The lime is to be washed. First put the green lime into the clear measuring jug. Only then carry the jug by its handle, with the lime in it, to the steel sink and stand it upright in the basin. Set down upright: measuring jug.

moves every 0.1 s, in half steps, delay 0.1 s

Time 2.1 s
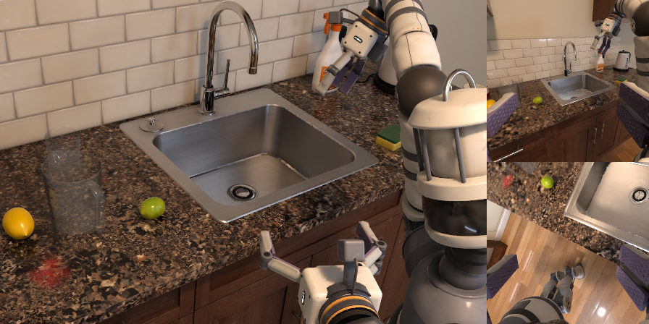C532 R554627523458590489544531585120e580598466 L533624405485507599599501515120e568651294

hold
R494510501499500498500e487508501 L494510501499500498500
R487528501500500496500e455528503 L487528501500500496500e488520500
R485548502499500494500e423552508 L485548502e477548500
R482558501499500494500e416568511 L494550501e471566499
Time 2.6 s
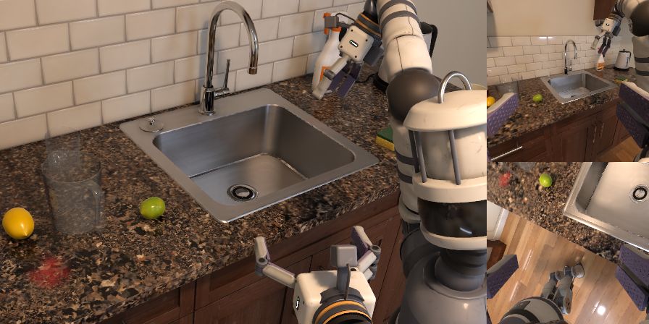C532 R552631524460591489545530584120e576600466 L531629405485508599599499515120e567653294

R476562503499500491500e427570514 L509538499e474566499
R479552503499500491500e451556511 L518518499500502504500e482550501
R488528503499500494500 L517500497501502506500
L511492498
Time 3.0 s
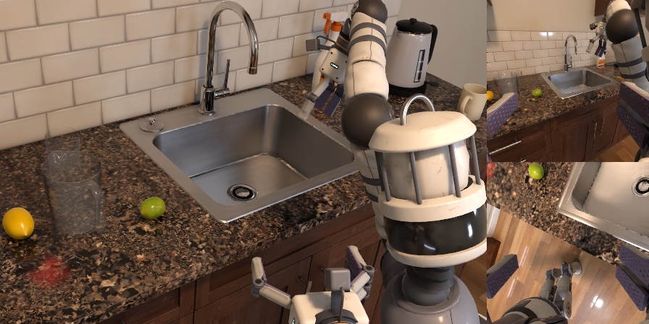C532 R547643524465593489547528584120e561613468 L532636405485508599599500515120e562665294

hold
hold
hold
hold
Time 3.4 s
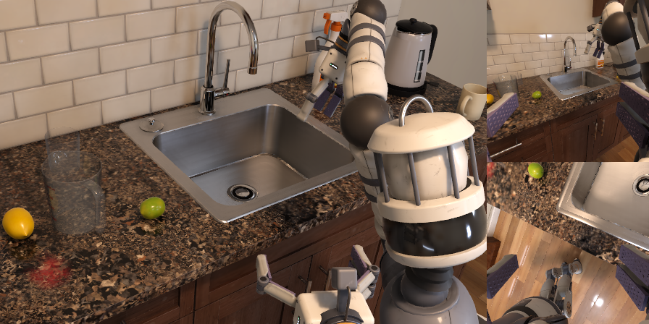C532 R547642524466593488547528584120e561614468 L533635405485507599599501515120e562666294

R492504502503496501500
R462516511507482503500
R412540524514460508500
R358568531521440515500
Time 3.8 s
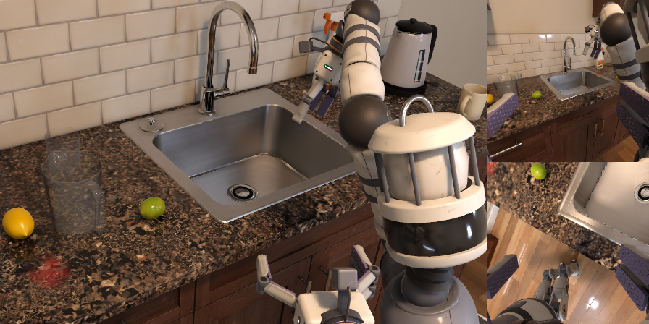C532 R542644525465593488539526588120e560614469 L533635404485507599599501515120e562666294

R313594523526424524500
R287612501525418534500
R286620476520424542500
R310612459515438545500e453542514
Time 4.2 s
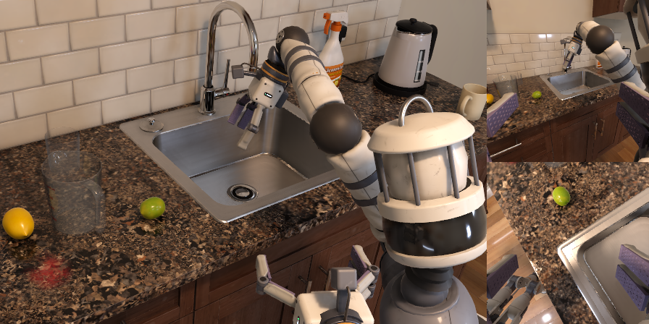C532 R505664528457589481485513598120e550621474 L533635405485507599599501515120e562666294

R351594454508454542500
R400562462505472532500
R450534479503488517500
R481510492
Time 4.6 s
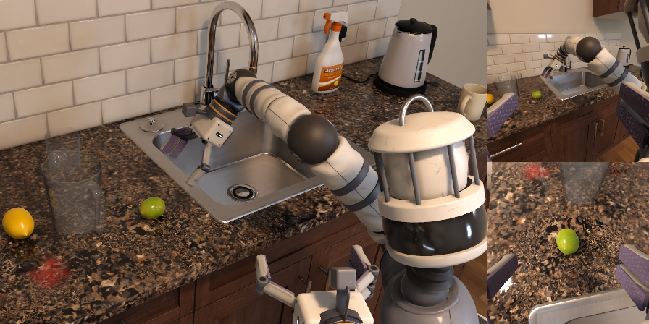C532 R479680521446579471456502590120e541629477 L533635405485507599599501515120e562666294

hold
R500500500499500503500
R500502500
R497506499500500500460
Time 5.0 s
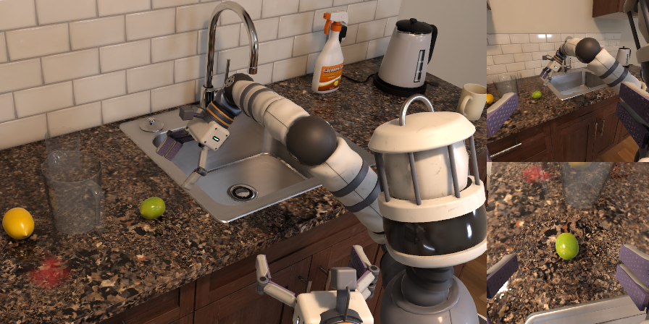C532 R477681520444577471454500589120e541630477 L533635405485507599599501515120e562666294

R486526492500500500460
R474552483500500500460
R464566479
R464564479
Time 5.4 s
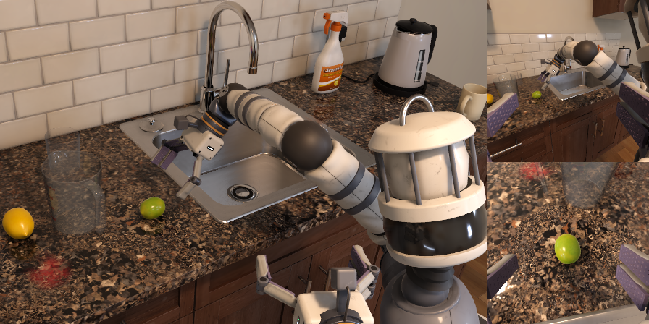C532 R473688518444577471454500589118e539632476 L533635405485507599599501515120e562666294

R471554482501500502467
R478544487501500502460
R484528493501500502461
R490518494
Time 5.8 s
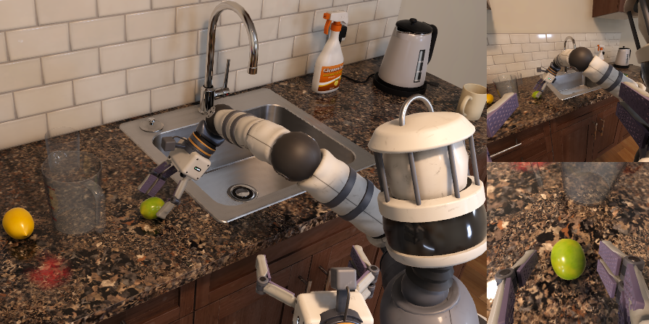C532 R468698514443577471454500589076e535638475 L533635405485507599599501515120e562666294

R493508497
hold
hold
hold
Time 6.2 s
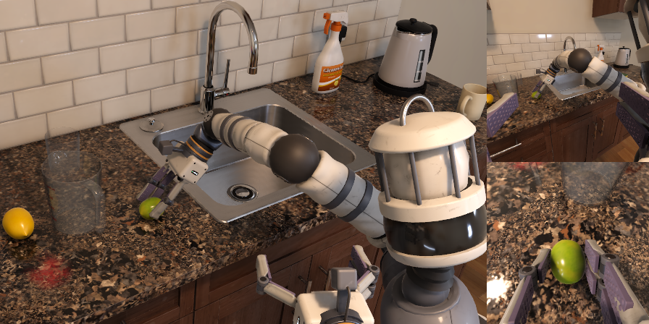C532 R467699514443577471454499589045e534639475 L533635405485507599599501515120e562666294

L500500500
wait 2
R499476498497502499500
R497444499
R486418497497504502500
R476410495497506507500
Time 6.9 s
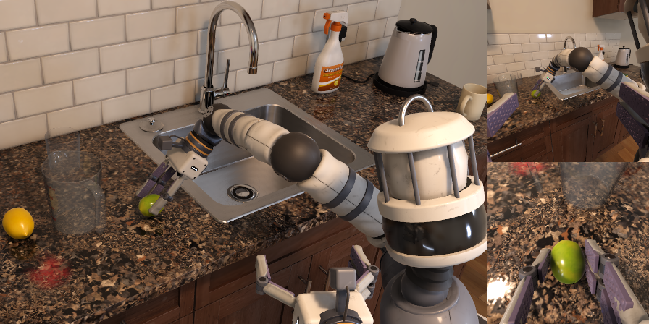C532 R466697514443577471455500589045e535637475 L533635405485507599599501515120e562666294

R467408492496508509500
R462406490497508511500
R458406488497510511500
R453412488496510512500
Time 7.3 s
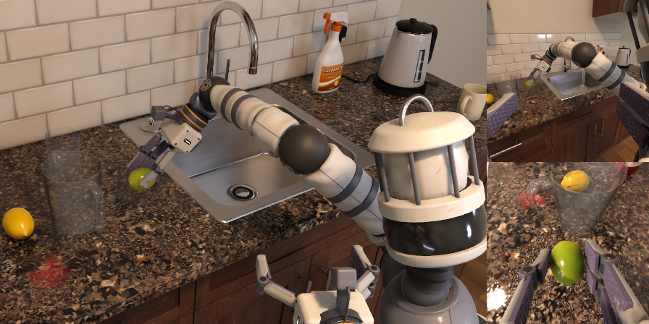C532 R460676512438574472459500591045e538633475 L533635405485507599599501515120e562666294

R442424485495512515500
R430440484495516519500
R415454479494520522500
R408468475493520523500
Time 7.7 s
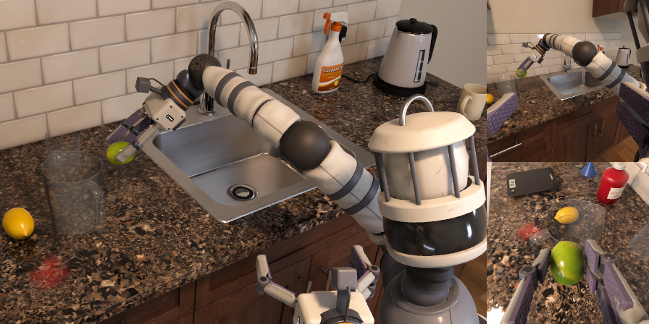C532 R449660510430567476468500595045e538633478 L533635405485507599599501515120e562666294

R410490477493520523500
R413508480493518523500
R430516484495516519500
R451516488497512514500
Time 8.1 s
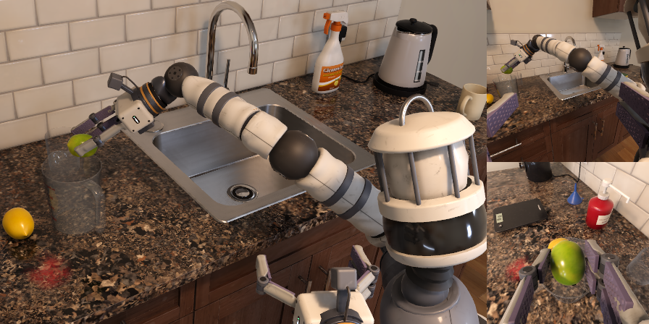C532 R431657505418555483480500598044e533640478 L533635405485507599599501515120e563666294

R475510494
hold
hold
hold
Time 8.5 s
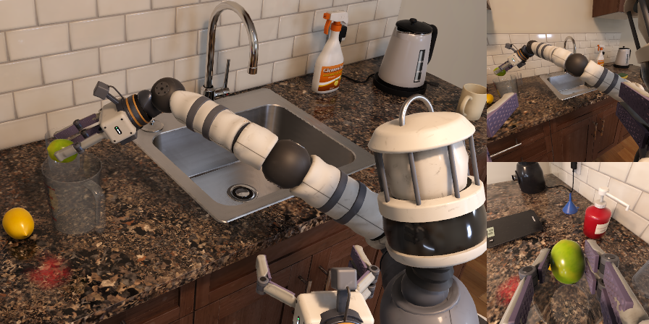C532 R425659503414550487486501599044e531644477 L533635405485507599599501515120e562666294

hold
R496528500501500495500
R491556501503500489500
R487570501505498485500
R490560499505498485500
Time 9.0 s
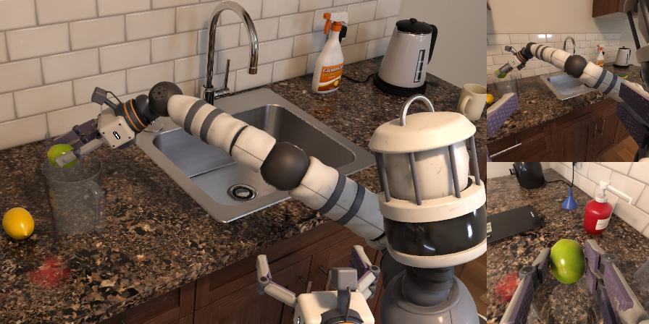C532 R424665503416553488486501599044e530646478 L533635405485507599599501515120e562666294

R496544500502500487500
R498528501500500493510
R498514501500500496509
R499506498
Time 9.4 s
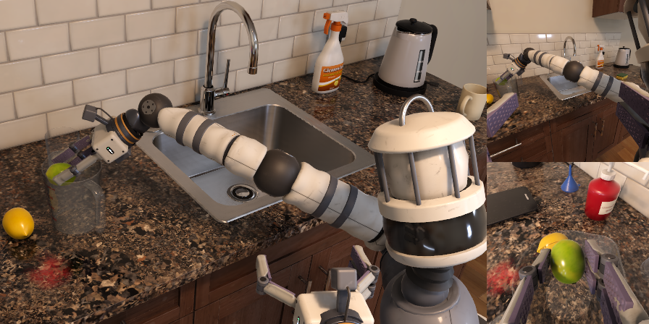C532 R422674503421560488485500599044e528652482 L533635405485507599599501515120e562666294

hold
hold
hold
hold
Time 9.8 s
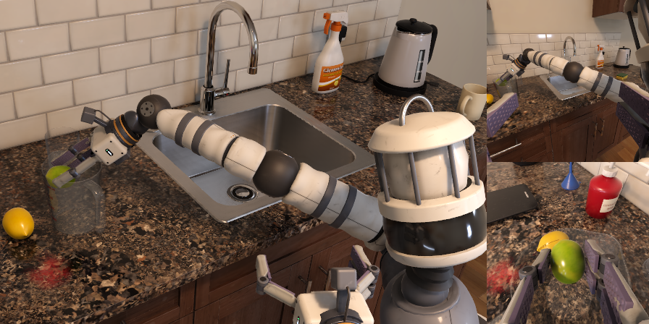C532 R422675503422561488485500599044e528653483 L533635405485507599599501515120e562666294

hold
hold
hold
hold
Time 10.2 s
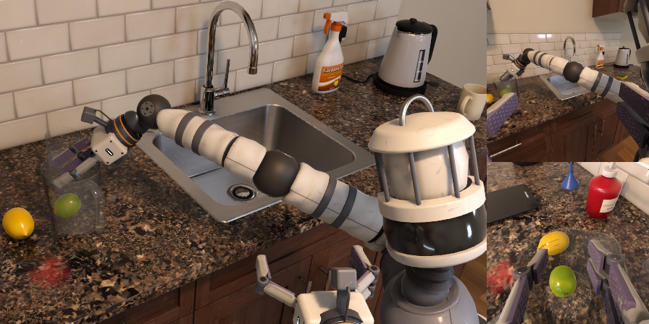C532 R422675503422561488485500599054e528653483 L533635405485507599599501515120e562666294

hold
hold
hold
hold
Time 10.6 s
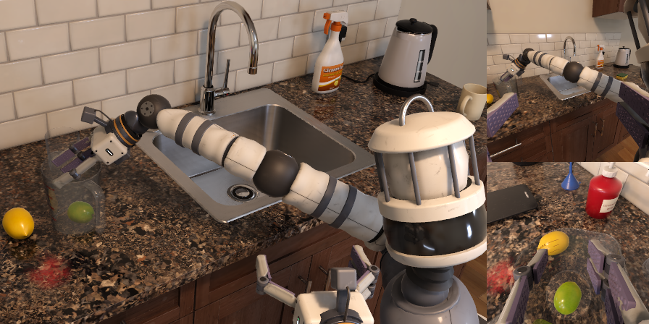C532 R422675503422561488485500599054e528653483 L533635405485507599599501515120e562666294

hold
hold
hold
hold
